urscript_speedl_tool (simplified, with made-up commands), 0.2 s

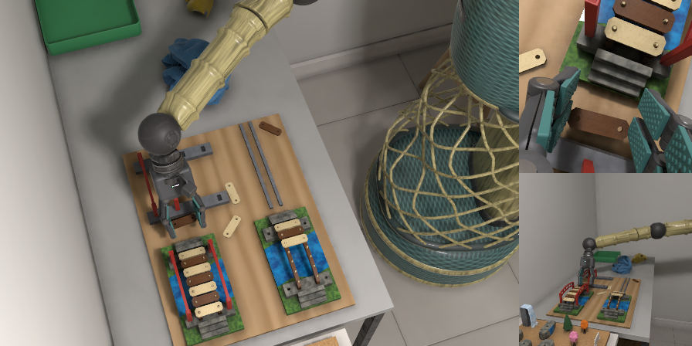R -143 1433 666, 18 89 -43, -93 0 -38, 57. Camera 2299, 1 88 48, 100 -2 0

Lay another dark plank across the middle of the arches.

speedl(in_tool([0.128, -0.065, -0.132, -0.02, 0.00, 0.02]), a=5)
rq_move(147)
